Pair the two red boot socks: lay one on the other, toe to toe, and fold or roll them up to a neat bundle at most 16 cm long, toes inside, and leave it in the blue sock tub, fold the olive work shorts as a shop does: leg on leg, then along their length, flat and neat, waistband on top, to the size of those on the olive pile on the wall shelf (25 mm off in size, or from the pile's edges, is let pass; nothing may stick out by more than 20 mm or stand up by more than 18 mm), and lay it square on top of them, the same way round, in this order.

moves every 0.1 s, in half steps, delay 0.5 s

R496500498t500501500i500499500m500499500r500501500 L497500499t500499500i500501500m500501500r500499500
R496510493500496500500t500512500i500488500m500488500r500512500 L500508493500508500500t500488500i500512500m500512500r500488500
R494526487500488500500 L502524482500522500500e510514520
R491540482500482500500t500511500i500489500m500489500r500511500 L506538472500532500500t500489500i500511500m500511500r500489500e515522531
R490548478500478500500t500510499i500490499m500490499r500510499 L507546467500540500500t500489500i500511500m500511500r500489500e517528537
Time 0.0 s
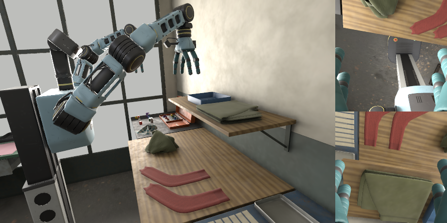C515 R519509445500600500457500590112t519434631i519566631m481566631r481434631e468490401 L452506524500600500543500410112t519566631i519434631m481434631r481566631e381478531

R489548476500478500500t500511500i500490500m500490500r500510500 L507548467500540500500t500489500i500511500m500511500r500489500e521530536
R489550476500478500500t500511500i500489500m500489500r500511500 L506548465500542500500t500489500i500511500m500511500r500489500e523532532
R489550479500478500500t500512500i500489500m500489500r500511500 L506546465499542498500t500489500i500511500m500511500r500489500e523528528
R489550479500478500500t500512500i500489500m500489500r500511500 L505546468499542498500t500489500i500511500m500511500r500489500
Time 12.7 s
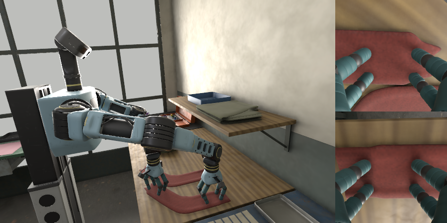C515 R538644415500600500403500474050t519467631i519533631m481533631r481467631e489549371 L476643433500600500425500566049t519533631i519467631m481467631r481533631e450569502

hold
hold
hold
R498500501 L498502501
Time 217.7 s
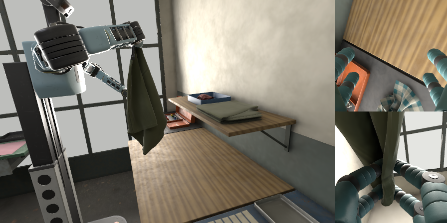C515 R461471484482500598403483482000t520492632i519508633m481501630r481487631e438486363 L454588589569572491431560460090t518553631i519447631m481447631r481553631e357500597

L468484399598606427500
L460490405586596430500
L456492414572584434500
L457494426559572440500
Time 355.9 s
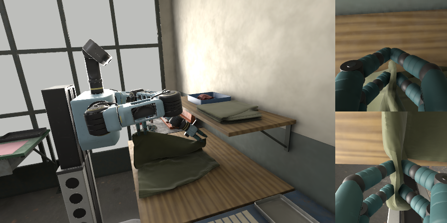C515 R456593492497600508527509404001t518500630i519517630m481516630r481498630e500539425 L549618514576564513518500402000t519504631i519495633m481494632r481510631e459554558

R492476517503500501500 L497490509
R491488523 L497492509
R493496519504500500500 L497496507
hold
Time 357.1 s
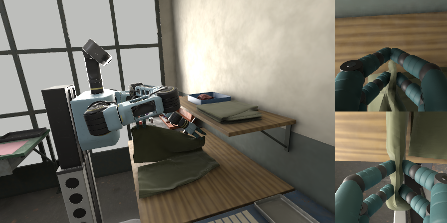C515 R454585498497599510526511404001t518500630i519517630m481516630r481498630e498535429 L548616517576564513518500402000t519504631i519495633m481494632r481510631e457552561

hold
hold
hold
hold
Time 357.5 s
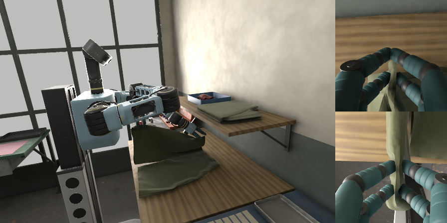C515 R454585498497599510526511404001t518500630i519517630m481516630r481498630e498535429 L548616517576564513518500402000t519504631i519495633m481494632r481510631e457552561

hold
R498506494 L498502497502498499500
R499516491 L500504496
R500522488 L500508493
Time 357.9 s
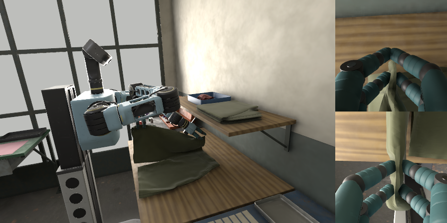C515 R454585498497599510526511404001t518500630i519517630m481516630r481498630e498535429 L548616517576564513518500402000t519504631i519495633m481494632r481510631e457552561

R499524487501500502500 L502508492
R499524487 L502508492
R500524488503500501500 L500506493
R501518490 L498504494
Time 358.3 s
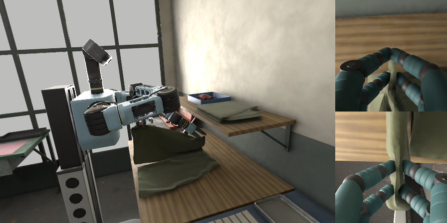C515 R454585498497599510526511404001t518500630i519517630m481516630r481498630e498535429 L548616517576564514518500402000t519504631i519495633m481494632r481510631e457552561

hold
hold
hold
hold
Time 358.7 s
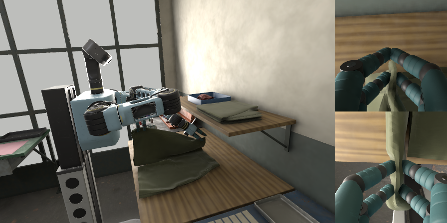C515 R454589496497599511526511404001t518500630i519517630m481516630r481498630e499537427 L548617516576564515519500402000t519504631i519495633m481494632r481510631e458553559

hold
hold
hold
hold
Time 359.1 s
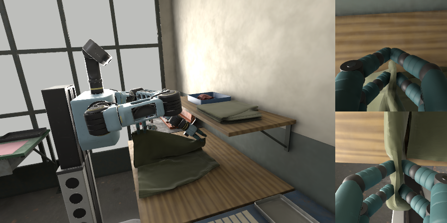C515 R455591495497599512526512404001t518500630i519517630m481516630r481498630e499538426 L548618516576564515519500402000t519504631i519495633m481494632r481510631e458554559

R501500483 L501500490
R507502467499500503500 L502502484
R510504453500500504500 L505502478
R512504449499500506500 L505502475
R511504447499500506500 L505502475
R512504449 L504504476
R511506450500498504500 L503502479498500501500
R511508450500498504500 L505502478
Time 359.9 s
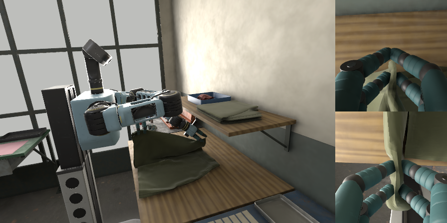C515 R455592493496599512526512404001t518500630i519517630m481516630r481498630e500539424 L549618514576564514519500402000t519504631i519495633m481494632r481510631e459554558

R510516453500500507500 L505504478
R509522456500500507500 L505506478
R510528460501500509500 L505508478
R508532461501500509500 L503508479
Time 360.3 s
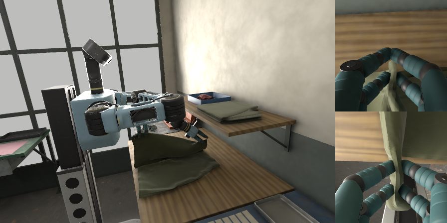C515 R458593484493599512526513404001t518500630i519517630m481516630r481498630e502540415 L550619511576564515519500402000t519504631i519495633m481494632r481510631e460555555

R508532461499500510500 L503508479
R507532462499500510500 L503508479
R508532461500500507500 L504508481
R508532461500500507500 L504508481
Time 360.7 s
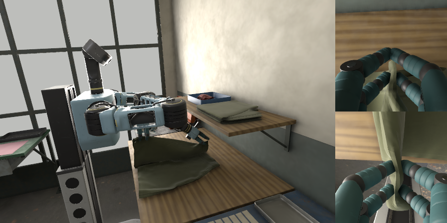C515 R459595477489599512526515404001t518500630i519517630m481516630r481498630e503543405 L551620507575564514519500402000t519504631i519495633m481494632r481510631e462556553

R508532461501500509500 L504508481
R508532461501502509500 L503510479500502500500
R508534461503502508500 L504510481
R508534464506502506500 L504512481
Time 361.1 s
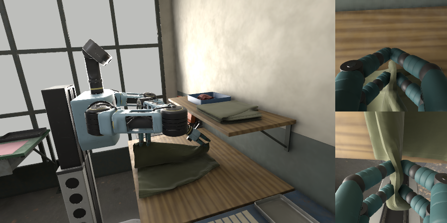C515 R461601471483598513525517405001t518500630i519517630m481516630r481498630e502548396 L552622504575564514519500402000t519504631i519495633m481494632r481510631e463557550

R508536464509502506500 L502512482
R507536462509502506500 L502512482
R508536464509502506500 L502512482
R507534462509502506500 L502512482
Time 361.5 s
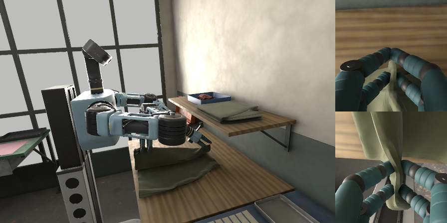C515 R463606464479597514523519405001t518500630i519517630m481516630r481498630e500551386 L553623500575565514518500402000t519504631i519495633m481494632r481510631e464559546

R508534464509502506500 L504512483
R508534464509502506500 L504512483
R508536464510502505500 L504512483
R508536464512502504500 L504512483
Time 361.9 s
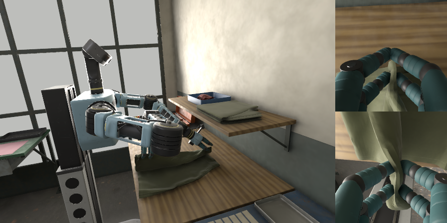C515 R464612458475595518521524405001t518500630i519517630m481516630r481498630e495555375 L554626497575565514518500402000t519504631i519495633m481494632r481510631e465560543

R507536462517504504500 L502512482
R507536462520504501500 L502512484
R507536462526506500500 L504512483
R508534464528504499500i500470484 L504512483
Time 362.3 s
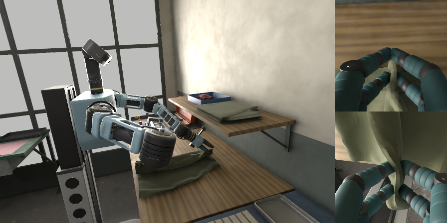C515 R466618452472593524519530406001t518500630i519517630m481516630r481498630e488557365 L555628494575565514518500402000t519504631i519495633m481494632r481510631e466562540

R507536462528504499500 L504514483
R506534465526504500500e437494458 L502512484
R505524475519504500500 L501508490
R501512487
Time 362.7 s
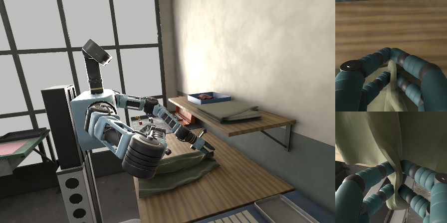C515 R467624447471590533517539409001t518500630i519517630m481515630r481498631e480557356 L556630491575565514518500402000t519504631i519495633m481494632r481510631e467564536

hold
hold
L498500501
L498500501
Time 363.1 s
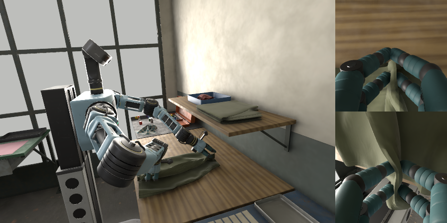C515 R469630441472583548515553416001t518500630i519517630m481515630r481498631e468555347 L556633489575565514518500402000t519504631i519495633m481494632r481510631e467566533

hold
hold
hold
R498498504 L498498504
hold
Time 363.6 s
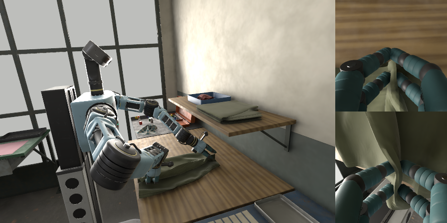C515 R469631440472582550514555418001t518500630i519517630m481515630r481498631e465555345 L557633488575565514518500402000t519504631i519495633m481494632r481510631e467567532

L498498504
hold
hold
hold
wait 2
